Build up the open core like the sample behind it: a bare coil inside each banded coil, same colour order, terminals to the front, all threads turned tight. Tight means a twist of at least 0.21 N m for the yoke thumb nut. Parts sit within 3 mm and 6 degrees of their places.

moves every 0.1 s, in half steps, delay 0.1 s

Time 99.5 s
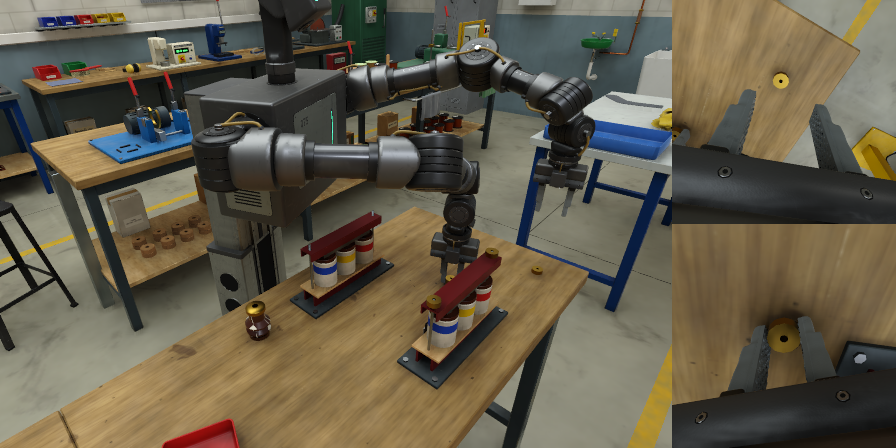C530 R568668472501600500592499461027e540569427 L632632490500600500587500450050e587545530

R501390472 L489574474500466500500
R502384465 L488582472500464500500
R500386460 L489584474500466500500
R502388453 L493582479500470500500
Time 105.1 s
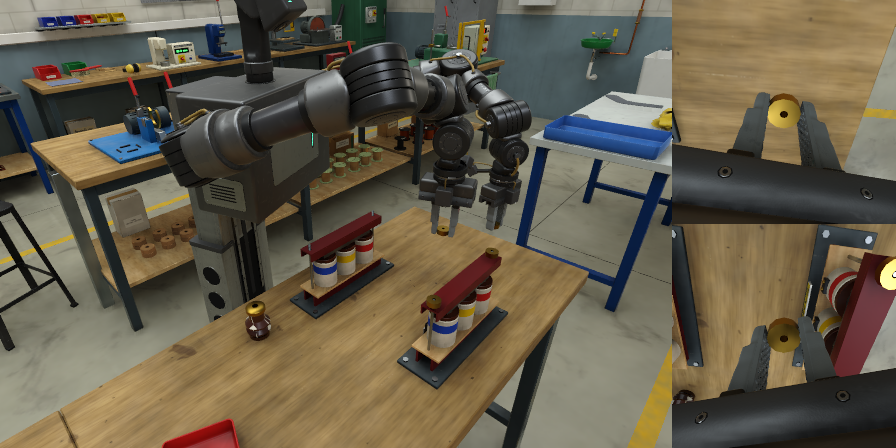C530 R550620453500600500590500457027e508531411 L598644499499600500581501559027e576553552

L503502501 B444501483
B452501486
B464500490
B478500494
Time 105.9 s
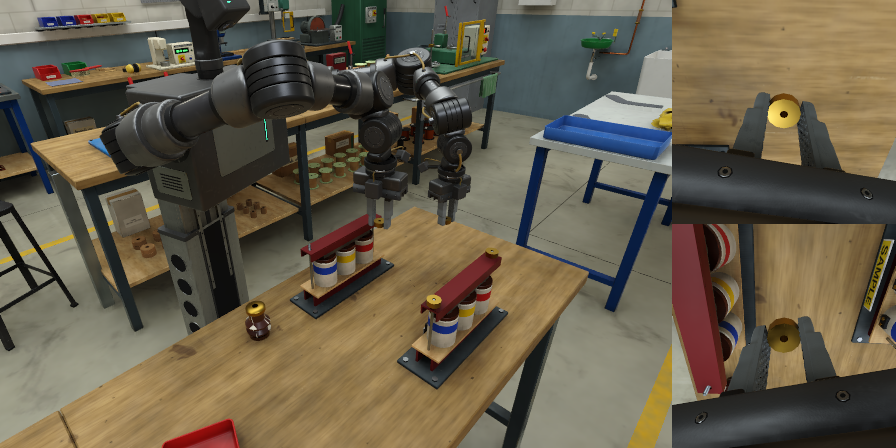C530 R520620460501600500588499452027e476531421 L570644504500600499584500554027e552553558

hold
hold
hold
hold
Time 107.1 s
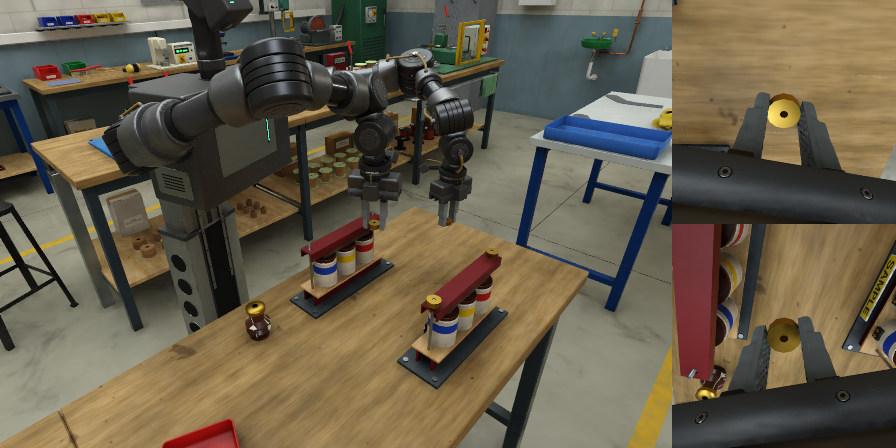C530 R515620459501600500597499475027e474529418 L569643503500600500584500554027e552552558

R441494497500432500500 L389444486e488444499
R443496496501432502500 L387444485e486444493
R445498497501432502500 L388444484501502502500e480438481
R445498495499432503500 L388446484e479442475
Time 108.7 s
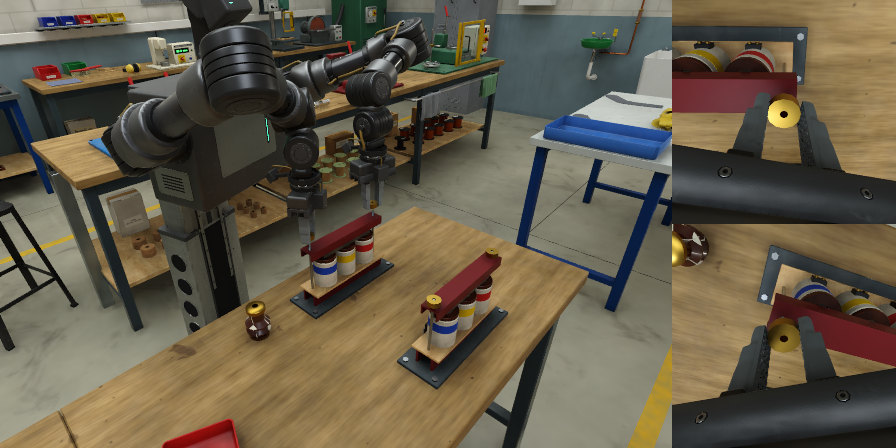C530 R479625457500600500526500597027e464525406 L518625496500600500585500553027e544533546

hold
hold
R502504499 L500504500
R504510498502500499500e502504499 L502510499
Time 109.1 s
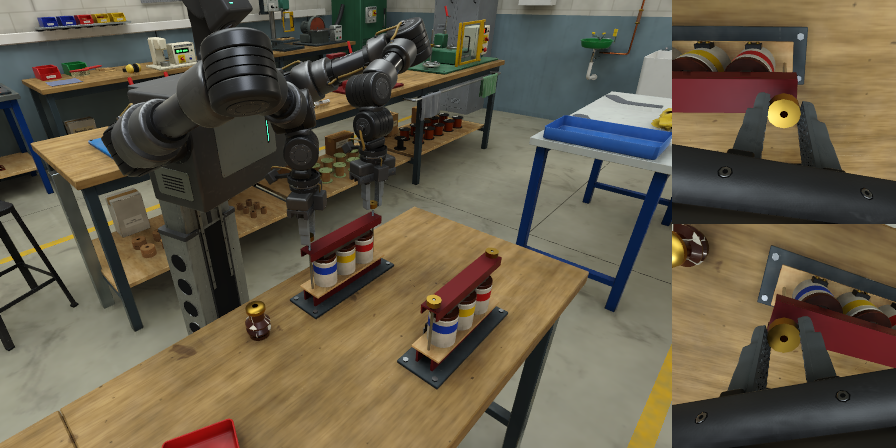C530 R478626457500600500525500597027e464525406 L518626496500600500585500553027e544533546

R502512499 L502514499
R500512500 L502512499
R498512501 L500512500
R498512501 L500510500
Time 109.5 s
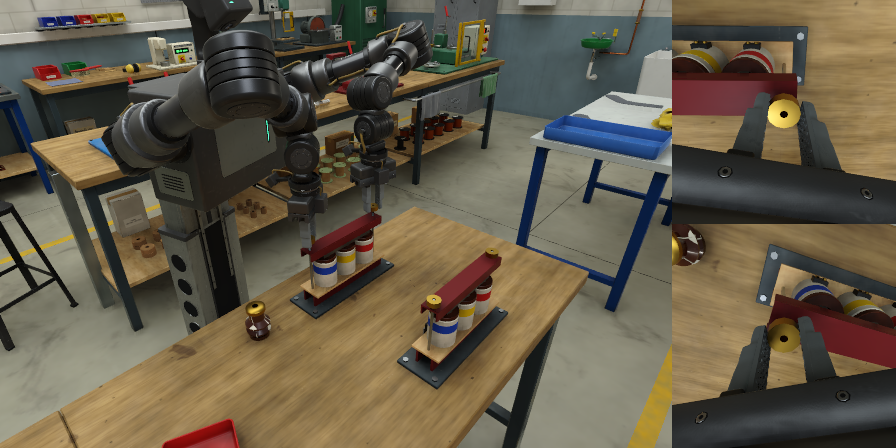C530 R479628456500600501525499597027e465526406 L518628496500600500585500553027e545534546

R500512500 L500512500
R500510500 L500510500
R500506500
L498502501
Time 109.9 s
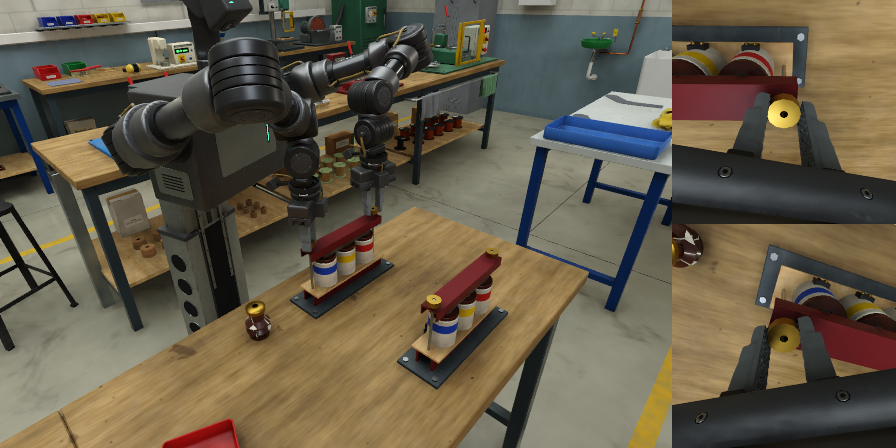C530 R479630456500600500525499597027e466528406 L519630496500600500585500553027e546536545

hold
hold
R500502500500546500500 L498502501500546500500
R500502500500592500500 L498502501499592498500
R500502500501622502500e501498502 L498502501499622498500e495492498
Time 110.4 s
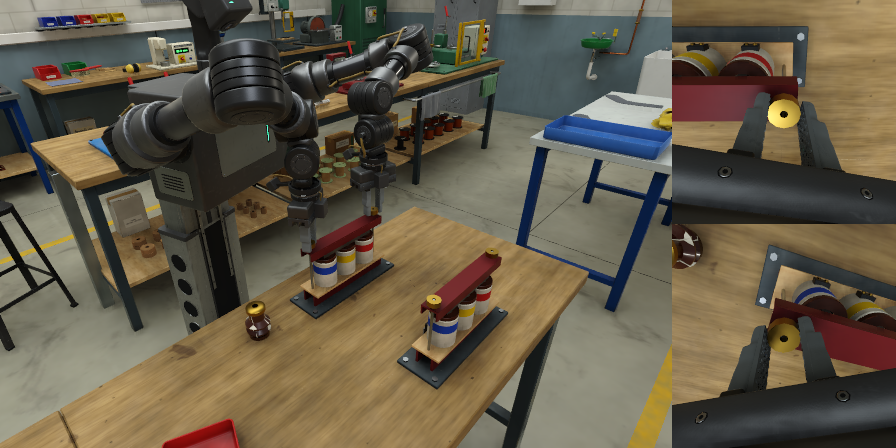C530 R479630456500600500532499595027e466528405 L519630496500600500588500547027e545536545

R500500500501626502500 L498502501502626499500
R500500500501626502500 L498502501502626499500
R500500500500624500500 L498502501502626499500
R500500500500624500500e501498502 L498502501502626499500e496492495
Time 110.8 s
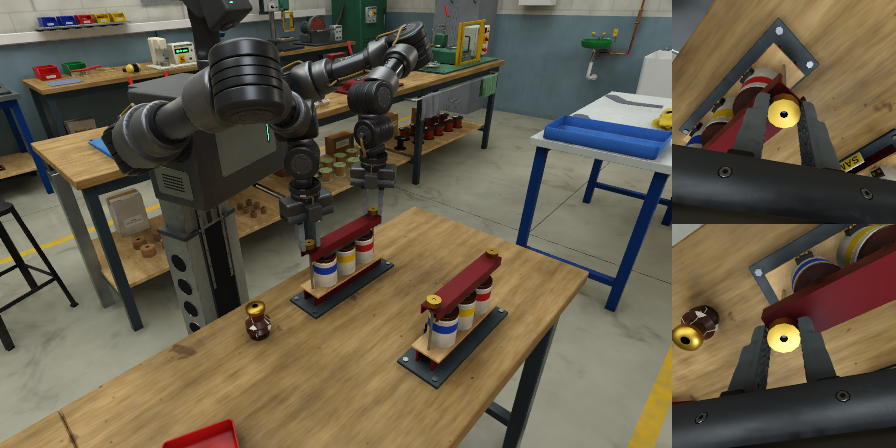C530 R479630456500600501586500550027e466528405 L519630496500600499598500478027e545535545

R500500500501626502500 L498502501501626497500
R500500500501624502500 L498502501501626497500
R500500500501622502500e501498502 L498502501500624500500e494492496
R500500500501624502500 L498502501500626500500
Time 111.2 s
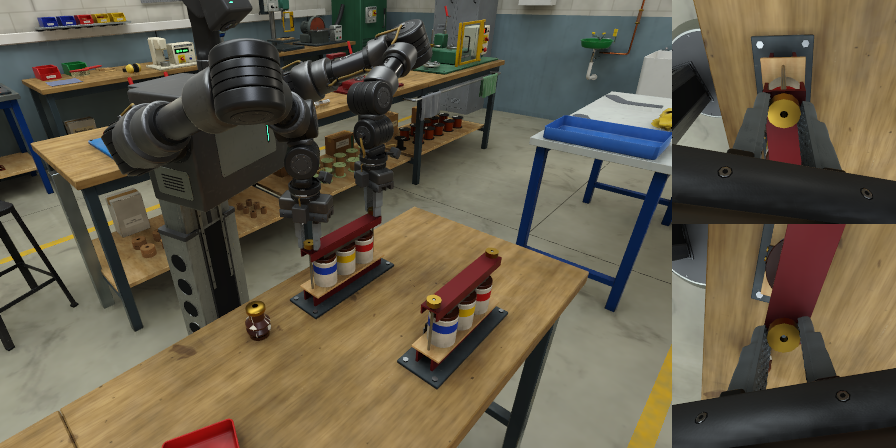C530 R479630456500600501592500461027e466528405 L519630496501600499541499409027e544534544

R500500500501626502500 L498502501500626500500
R500500500501624502500e499498503 L498502501502624499500
R500500500501626502500 L498502501502626499500
R500500500501624502500 L498502501502624499500e493488494
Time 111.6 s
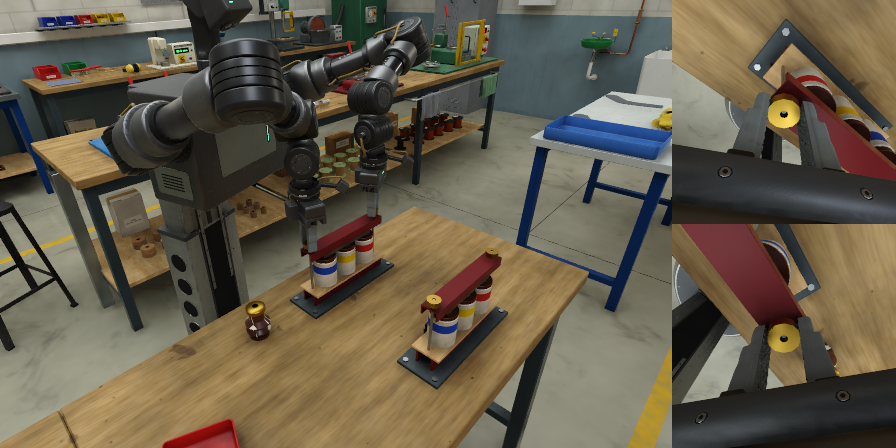C530 R479630456500600500534500406027e466528406 L519630496500600499461499408027e544532544

R500500500501624502500 L498502501502626499500
R500500500500624500500e500498500 L498502501502624499500
R500500500500624500500 L498502501502624499500
R500500500500624500500 L498502501502624499500
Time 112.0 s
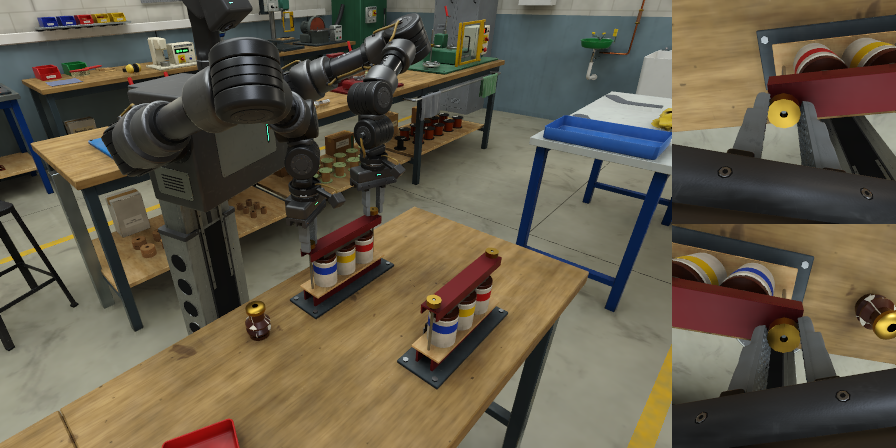C530 R479630456500600500464500407027e466528406 L519630496500600499410500457027e543530544

R500500500501624502500e498498501 L498502501501626497500e496490495
R500500500501624502500 L498500501501624497500
R500500500500624500500 L498500501502624499500
R500500500500626500500e500498500 L498500501502626499500e494490496
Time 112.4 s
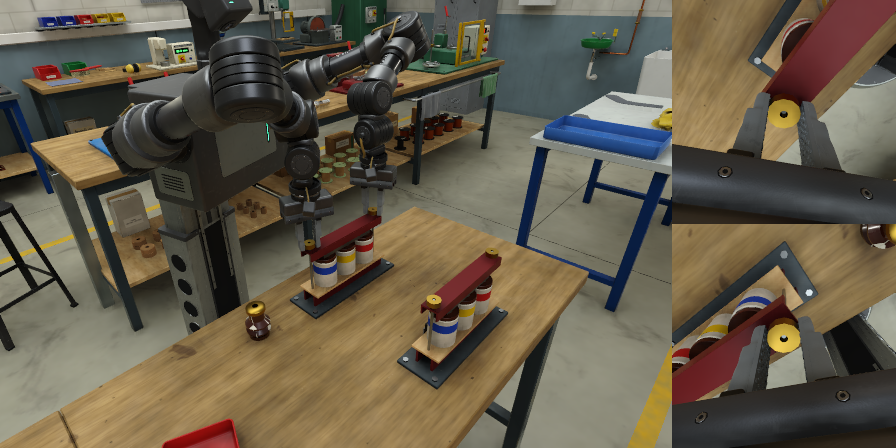C530 R479630456500600501404500472027e466527406 L519630496501600499411501545027e542529543

R500500500500624500500 L498500501500624500500
R500500500501624502500 L498500501500624500500
R500500500501624502500e500498500 L498500501502624499500e496490495
R500500500501624502500 L498500501502624499500
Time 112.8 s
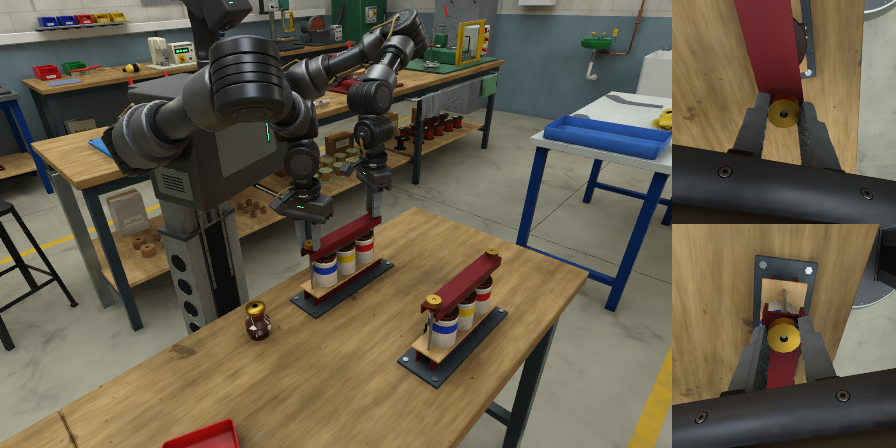C530 R479630456500600500415500552027e466527406 L519630496500600499473501596027e542528543

R500500500500616500500 L498500501502616499500
R500500500500580500500 L498500501500580500500
L498500501500536500500
R500500500500508500500
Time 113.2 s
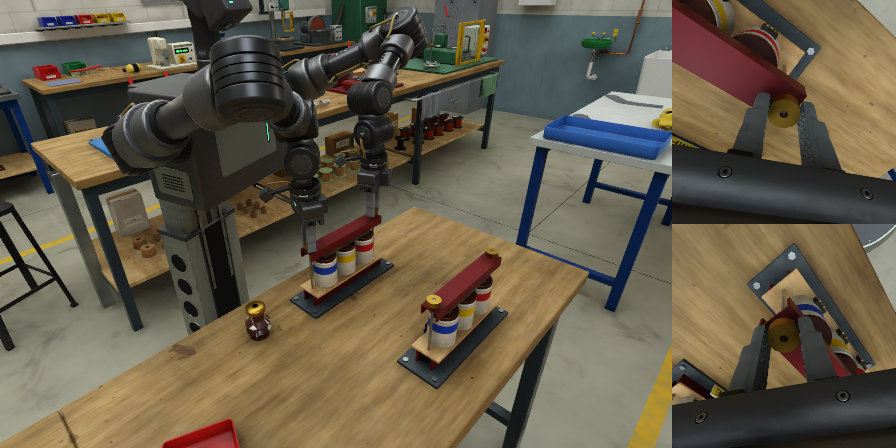C530 R479630456500600500466500594027e466527406 L519630496500600499540501592027e541527543

hold
hold
R500500500500500500510 L498500501500500500510
R500500500500500500508 L498500501500500500508
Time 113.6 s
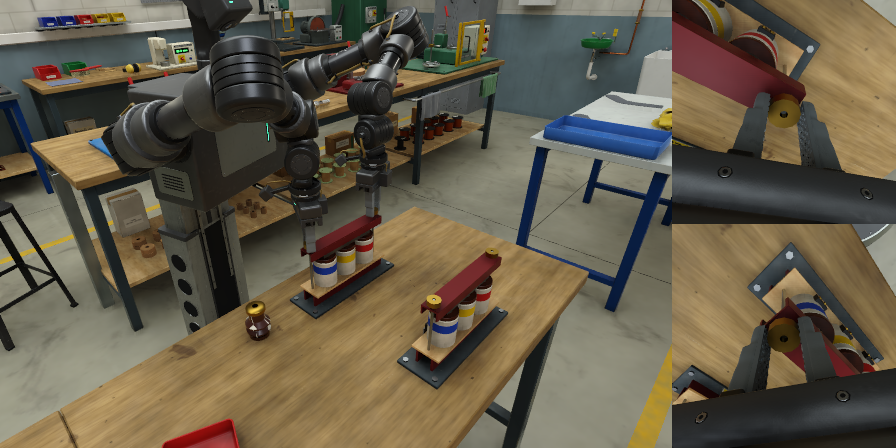C530 R479630456500600500474500597027e466527406 L519630496500600499547501588027e541527543

hold
R498500501 L500500500
R498500501500474500500 L500500500500474500500e496496495
R498500501500432500500e498496501 L500500500500430500500
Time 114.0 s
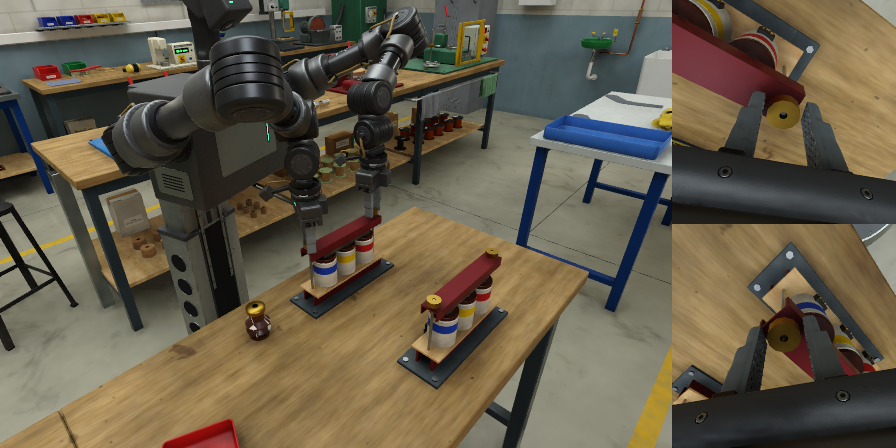C530 R479630456500600500474500597035e466527406 L518630496500600499547501588035e541527543

R500500500500394500500 L500500500500394500500
R500498500500378500500 L500500500500378500500
R500498500500374500500e499498498 L500500500500376500500
R500500500500376500500 L500500500500374500500
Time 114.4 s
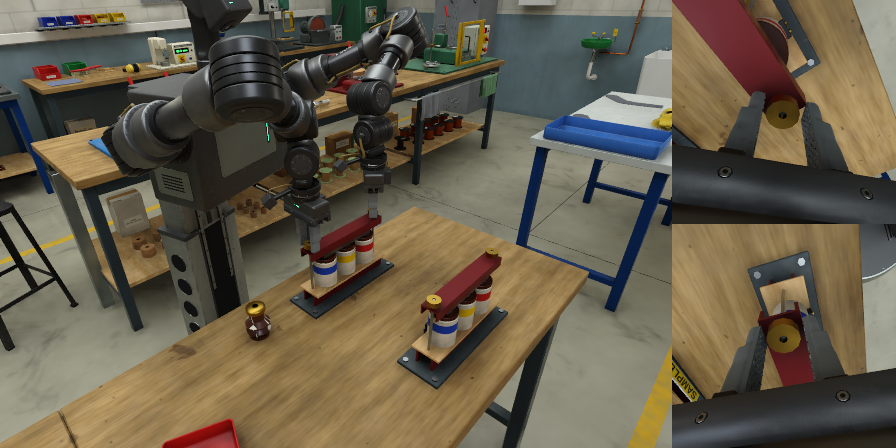C530 R479630456500600500426500567035e466527406 L518630496501600500492501600035e541527543

R500500500500376500500 L500498500498376501500e504506505
R500500500499376498500 L500498500498376501500
R500498500499376498500e498498501 L500500500498376501500e504504503
R498500501500376500500 L500500500500376500500
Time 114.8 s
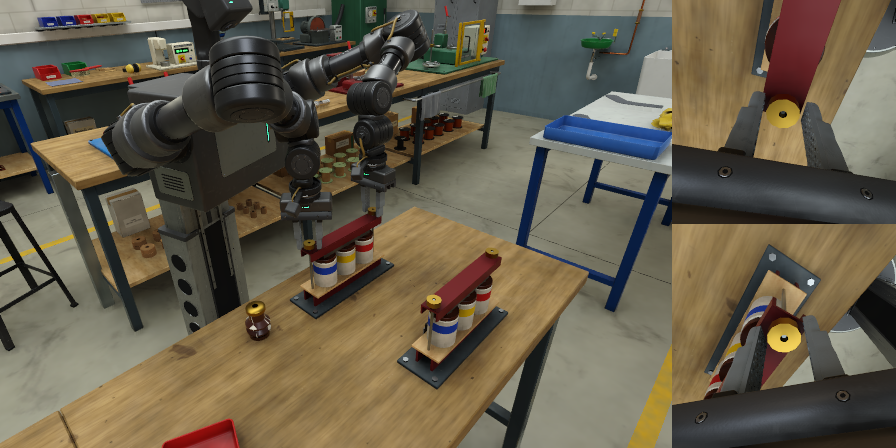C530 R479630456500600500400500490035e466528406 L518630496500600499421501561035e542529543

R500500500500376500500 L500500500500374500500
R500500500500376500500e500500500 L500500500500376500500e504506503
R500500500501378497500 L500500500498378501500
R500500500499376498500 L500498500498376501500
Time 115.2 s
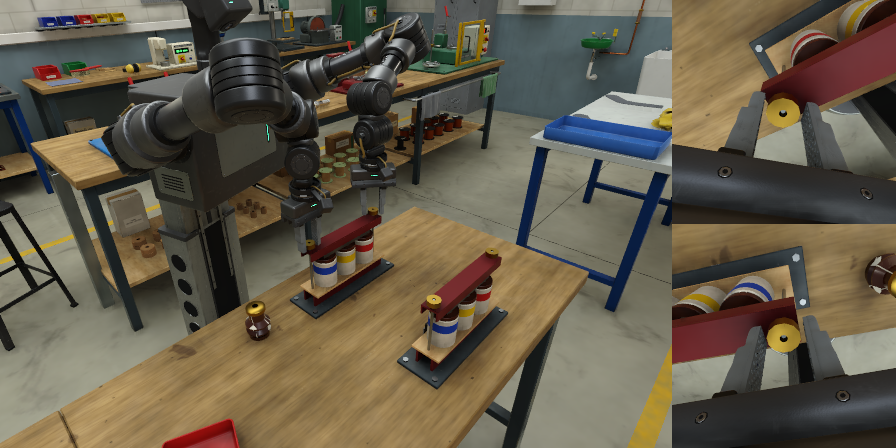C530 R479630456500600500439500421035e466528406 L518630496501600500401500484035e543530543

R498498501500376500500e500498500 L498498501498376501500e503506501
R501498502500376500500 L500500500500376500500
R500500500500376500500 L500500500500376500500
R500500500499376498500e500500500 L500500500501376502500e503508501
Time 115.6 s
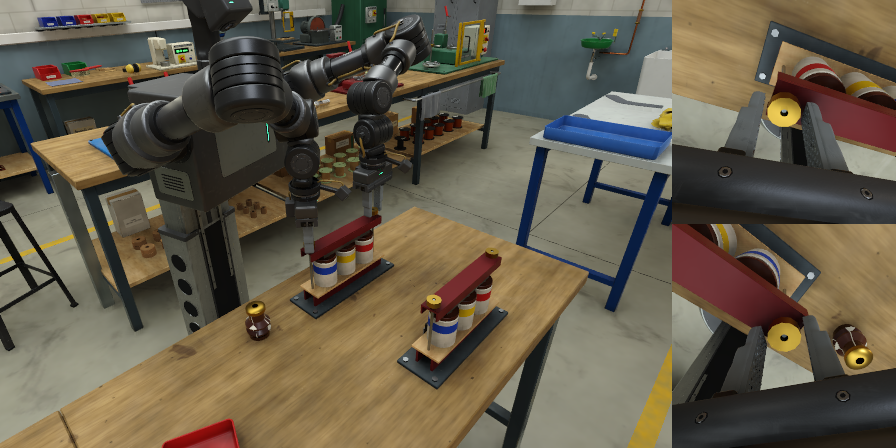C530 R479630457500600500517500401035e466528406 L518630496501600499445500416035e543531544

R500500500500376500500 L500500500498376501500
R500500500500376500500e498496501 L498500501498378501500
R498500501500376500500 L498500501500376500500
R500498500501376497500 L500500500501376502500e502504499
